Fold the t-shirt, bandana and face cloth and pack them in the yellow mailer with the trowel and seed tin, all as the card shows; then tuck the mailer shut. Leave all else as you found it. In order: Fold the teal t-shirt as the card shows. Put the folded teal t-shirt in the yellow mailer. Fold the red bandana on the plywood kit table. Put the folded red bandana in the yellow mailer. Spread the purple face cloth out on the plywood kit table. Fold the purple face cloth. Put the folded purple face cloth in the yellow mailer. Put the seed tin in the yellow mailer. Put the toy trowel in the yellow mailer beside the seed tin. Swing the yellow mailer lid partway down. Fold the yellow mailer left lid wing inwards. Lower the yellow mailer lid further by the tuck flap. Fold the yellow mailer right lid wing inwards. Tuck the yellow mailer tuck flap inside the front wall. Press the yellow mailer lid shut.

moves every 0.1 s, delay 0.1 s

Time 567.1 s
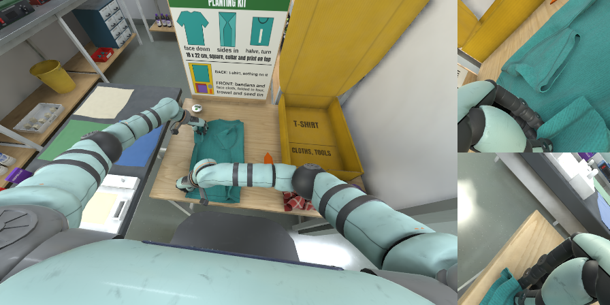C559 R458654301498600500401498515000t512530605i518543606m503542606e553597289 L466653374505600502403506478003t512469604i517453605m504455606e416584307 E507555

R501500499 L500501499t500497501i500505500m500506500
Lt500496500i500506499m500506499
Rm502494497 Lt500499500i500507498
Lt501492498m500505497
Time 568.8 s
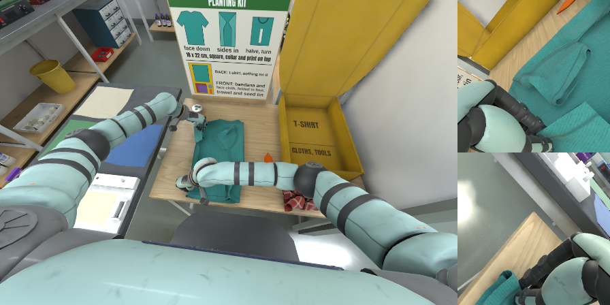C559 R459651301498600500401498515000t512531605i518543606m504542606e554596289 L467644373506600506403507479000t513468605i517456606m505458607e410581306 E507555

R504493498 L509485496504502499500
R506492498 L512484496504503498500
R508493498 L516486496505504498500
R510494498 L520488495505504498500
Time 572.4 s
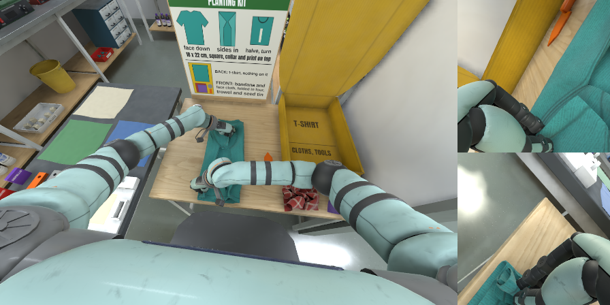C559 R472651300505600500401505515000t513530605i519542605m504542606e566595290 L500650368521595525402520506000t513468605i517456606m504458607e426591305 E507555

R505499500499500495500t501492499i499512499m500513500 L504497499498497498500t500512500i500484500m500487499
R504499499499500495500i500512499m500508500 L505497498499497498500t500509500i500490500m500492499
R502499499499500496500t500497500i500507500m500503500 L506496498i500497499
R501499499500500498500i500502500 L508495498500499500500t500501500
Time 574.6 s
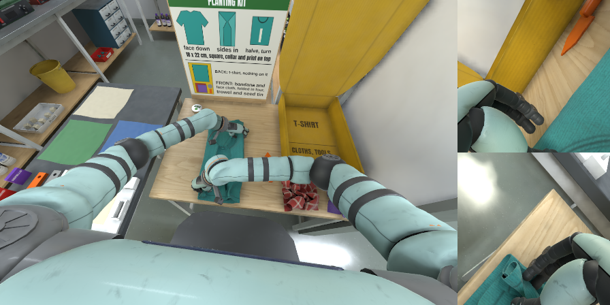C559 R475651300515599498402515515020t513523604i518555605m504556605e564592293 L512649365522595523403523499030t513482605i518439606m503439606e432591306 E507555

R501496499 L499495497
R501496499500500499500 L498494497499499500500
R502496499500500499500 L497494497499498500500
R502496499500500499500 L496493497499498501500e493492504
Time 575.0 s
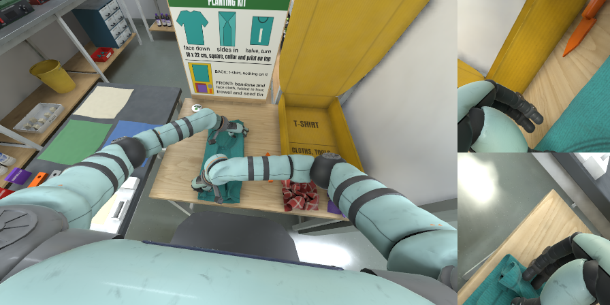C559 R475650300516599498402516515020t513523604i518555605m504556605e563591293 L511648365521595522403523498032t513483605i518438606m503438606e430590307 E507555

R503496499500500499500 L496491496499498501500
R505495498 L493489497499497501500
R506495498 L491487496498496502500
R507496498 L488486495498496502500
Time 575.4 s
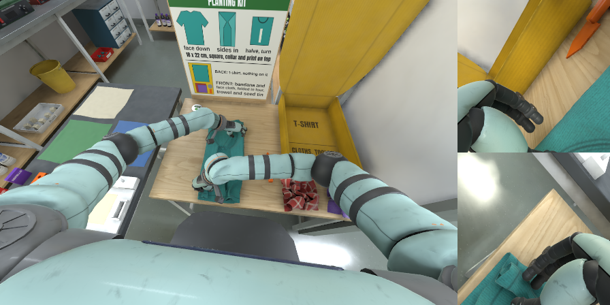C559 R477648300517598498403517515020t513523604i518555605m504556605e564590294 L509644364519596522403521493032t513483605i518438606m503438606e425587308 E507555

R508496498 L486486495498496502500
R509498498 L485487495497496502500
R509500499 L483487495497496501500
R509501498 L481488495498496501500
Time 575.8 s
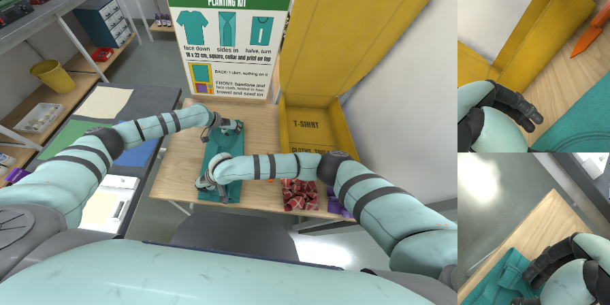C559 R480647299517599498403517515020t513523604i518555605m504556605e568590294 L502639362515597519403518486032t513483605i518438606m503438606e417582309 E507555

R509501498 L479489494498496502500
R508501498 L477490493497495502500
R508501498 L475491492497494501500
R508500498 L473492492497494501500
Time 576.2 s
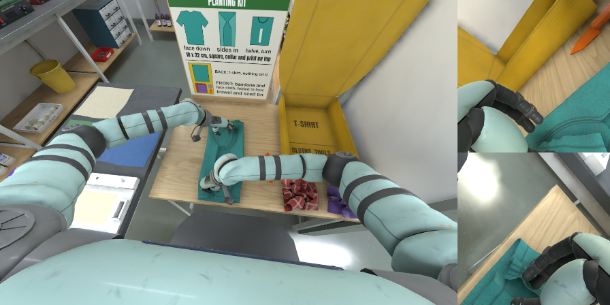C559 R484648299517599498403517515020t513523604i518555605m504556605e571590293 L492635360511598517404515478032t513483605i518438606m503438606e408577307 E507555

R508500498 L473493491497494502500
R508499498500503501500 L476495491497494502500
R509498498501506502500 L480498491497494501500
R510497498501508503500 L483499490497495501500
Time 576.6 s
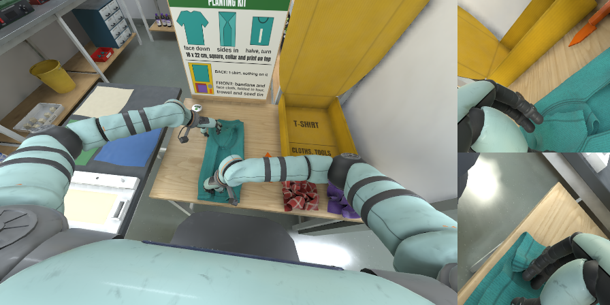C559 R487649299516599497403517517020t513523604i518555605m504556605e575590292 L480632356508599514406512468032t513483605i518438606m503438606e398573302 E507555

R510495498501509503500 L484498490498496501500
R510494498501509503500 L486498490498496501500
R509494499501508503500 L488499490497496501500
R509494499501507503500 L490499491497496500500
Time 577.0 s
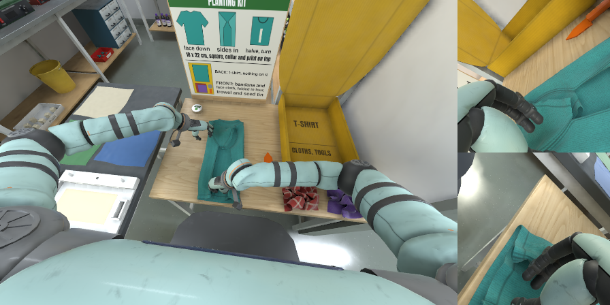C559 R491647298512599497405512530020t513523604i518555605m504556605e581593288 L473632352506599510408510461032t513483605i518438606m503438606e392571298 E507555

R509493499501507503500 L491498492498496500500
R508493498501506502500 L493498492499497501500
R507493498501506502500 L495498492499497501500
R506494498501505502500 L496499493
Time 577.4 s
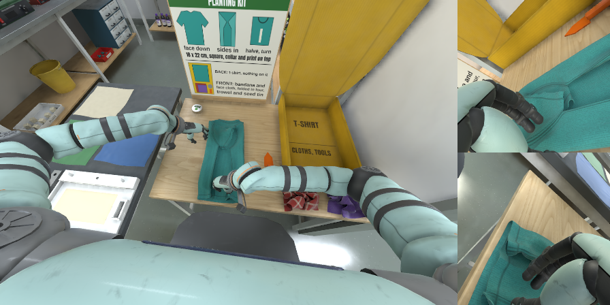C559 R495645298507600497408508539020t513523604i518555605m504556605e586594285 L468632349505600508411508456032t513483605i518438606m503438606e388569295 E507555

R505495498501503501500 L497499494499498500500
R503497499500502501500
hold
R501499499500500500500
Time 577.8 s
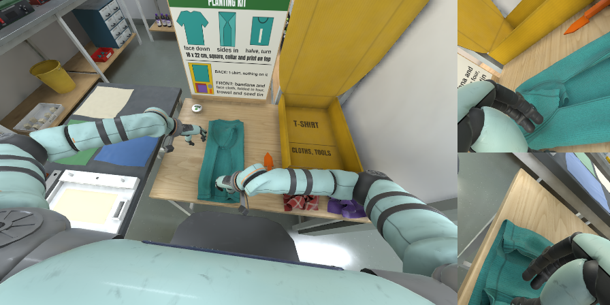C559 R496643298505600498411505545020t513523604i518555605m504556605e589595283 L467632347505600506412507453032t513483605i518438606m503438606e387569294 E507555

hold
Rt500496500i500504500m500503500 L501498497t500499500i500501500m500501500
R502498499501503500500t500495500i500505500m500505500 L500498490499499500500
R504498498501506501500 L500499482499497500500
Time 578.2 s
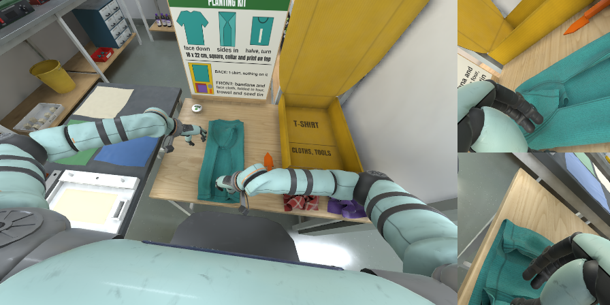C559 R497643298505600498411505545023t513521604i518557605m504557605e589595282 L467632346505600506412507452032t513483605i518439606m503438606e387569294 E507555

R506499498501508501500 L501500474499495500500
R508500497501510501500 L502501467499495500500
R509501497502512502500 L503503462499494500500
R509501497502513502500 L504505459498493500500
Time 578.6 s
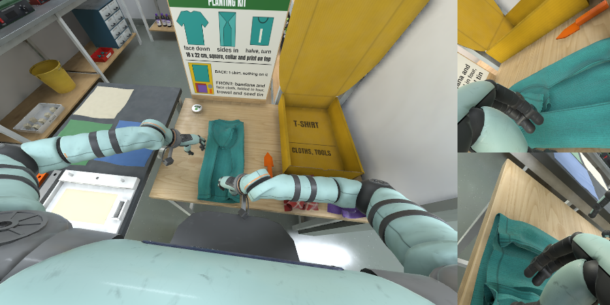C559 R499644297503600499418503557030t513518604i518560605m504561605e591598278 L467633334504600505416506446030t513482605i518439606m503439605e383571288 E507555

R508501497502514502500 L505506459498492500500
R507503498502515502500 L506508459499492500500
R506503498502514502500 L508512460499493500500
R506503498502514501500 L509516463499494500500
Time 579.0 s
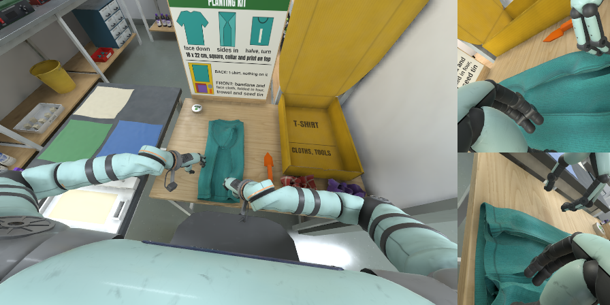C559 R502645297500600501431499572030t513518604i518560605m504561605e592604269 L468636318504600503422505437030t513482605i518439606m503439605e380579278 E507555

R505505498502512501500 L509518467499495500500
R504505498501511501500 L509518471500495501500
R503504498501509500500 L509516477500496501500
R502503498501506500500 L507512483500497500500
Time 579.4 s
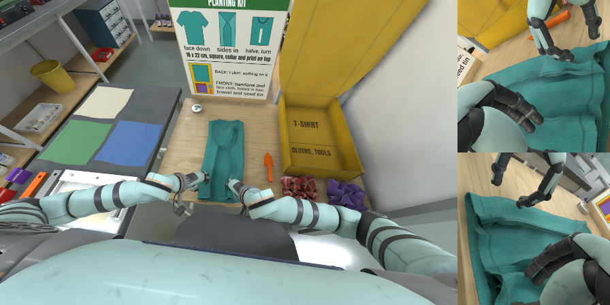C559 R504647297498600503447496585030t513518604i518560605m504561605e591609261 L473646302503600503429504430030t513482605i518439606m503439605e383592266 E507555

R502501499501503500500 L504507491
hold
R500499499
L500498499
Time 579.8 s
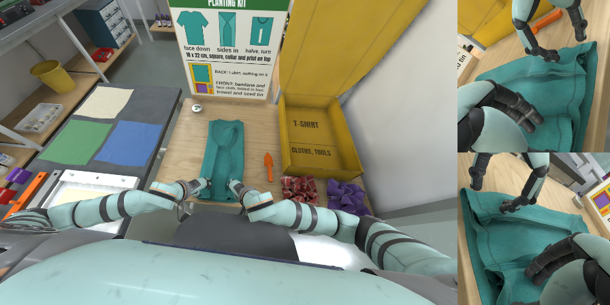C559 R505648297498600504451496587030t513518604i518560605m504561605e590611258 L474649299503600503430504429030t513482605i518439606m503439605e386596261 E507555

hold
hold
R500502499 L500502499
R500506499e501499502 L500506499
R501508499e501499501 L501508499
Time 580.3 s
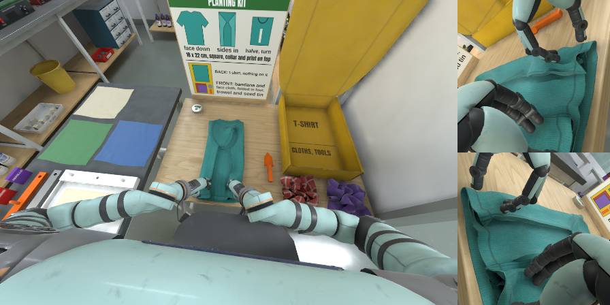C559 R504649297498600504451496587030t513518604i518560605m504561605e590611258 L474649299503600503430504429030t513482605i518439606m503439605e386596261 E507555

R501507499e501499499 L501507499
R501504498e501500500 L500503499
hold
hold
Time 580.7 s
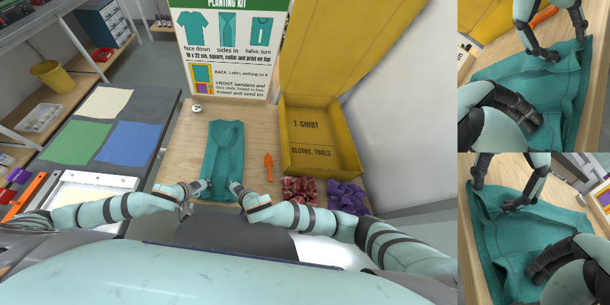C559 R504652296498600504451496587030t513518604i518560605m504561605e590611258 L474652299503600503430504429030t513482605i518439606m503439605e386597260 E507555

L501499499
hold
hold
R500499499 L500500499
R500500499 L500501499
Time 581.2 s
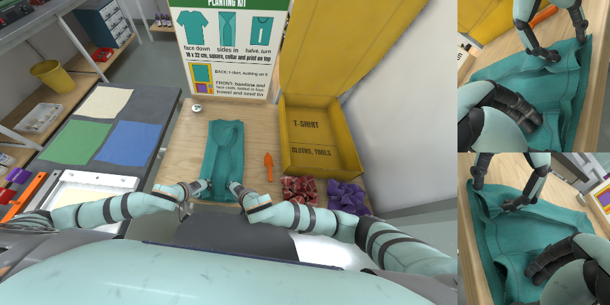C559 R505652296498600504451496587030t513518604i518560605m504561605e590611258 L474652299503600503430504429030t513482605i518439606m503439605e386597260 E507555

hold
L501500499
R500500500
L500500499
R501500499
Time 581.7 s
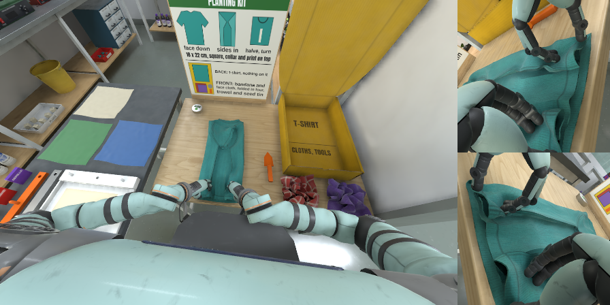C559 R504653296498600504451496587030t513518604i518560605m504561605e590611259 L474653299503600503430504429030t513482605i518440606m503439605e386598260 E507555

L500500500i500500499
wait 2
Rt500499501 Li500499500m500501500
Ri500500501
Rt500502500i500499500m500498500 Lt500497500i500500501m500503500
R500499500t500506500i500496500m500495500 L501500500t500495500i500503501m500505500
R499500501i500495500 L502500501t500494500m500505500
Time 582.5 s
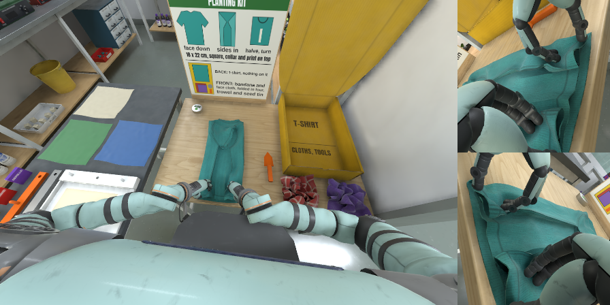C559 R505653296498600504451496587029t513519605i518560605m504560605e590611259 L474653299503600503430504429029t513482605i518440605m503440605e386597260 E507555

R499500502t500505500m500495500 L502500501t500495500i500505500m500505500
R499500502t500505500i500495500m500495500 L502500501t500495500i500506500m500505500
R499500502t500505500i500495500m500495500 L502500501t500495500i500506500m500505500
R499499502t500505500i500495500m500495500 L502500501t500495500i500506500m500505500
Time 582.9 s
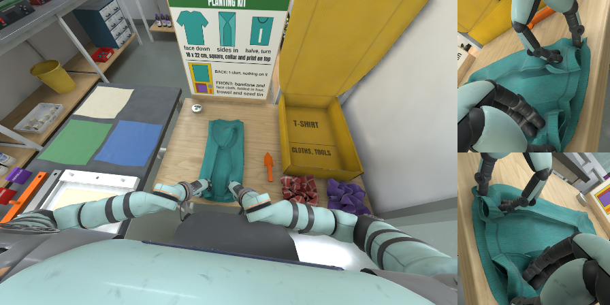C559 R504653297498600504451496587019t513524605i518555605m504555605e589611259 L475653300503600503430505429018t513476605i518445606m503445605e387598261 E507555

R499500502t500506500i500494500m500495500 L502501501t500494500i500506500m500505500
R499500502t500506500i500494500m500495500 L502501501t500494500i500506500m500505500
R499500501t500507500i500494500m500495500 L502500501t500493500i500507500m500505500
R499500501t500508499i500493499m500494499 L502500501t500492499i500507499m500505500
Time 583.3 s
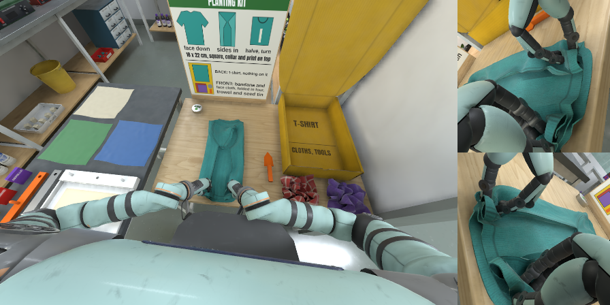C559 R503653298498600504451495587009t513528605i518550606m504550605e589611260 L476653301503600503430505429009t513472605i518451606m503450605e388599262 E507555

R499500502t499509499i500493499m500494500 L502501501t500491499i500508498m500506500
R499500502t499504499i500493499m500494500 L502501501i500507498m500506500
Ri500493498m500494499 L501500501t501496499m500506500
Rm500493499 Li499502499m500506499
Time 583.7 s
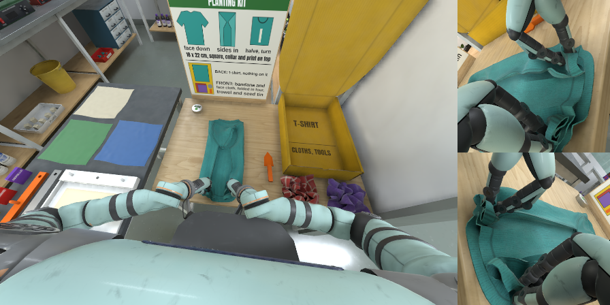C559 R503653299498600504451495587003t513530606i518545606m503545606e588611261 L476653301503600503430505429000t512469606i518456606m503456606e388599262 E507555

Rt500514496i499495498m500496498 L501501500t501488497i499505498m500503498
Rt501521494i499493497m501495497 Lt502481495i499509497m501504498
Rt501526492i498490496m501494496 Lt503475492i499511495m501505497
hold
